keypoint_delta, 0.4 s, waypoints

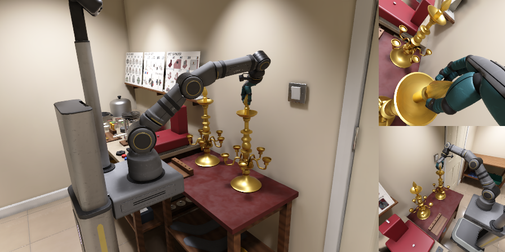R 252 266 1153, 0 100 0, -15 0 99, 32, tips 13 17 104, 20 62 105, 5 61 105. Base. Camera 704, -2 31 95, 100 6 0

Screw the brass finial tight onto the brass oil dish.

R500500500495501523504501478t501516497i499492499m500492498 B500500500
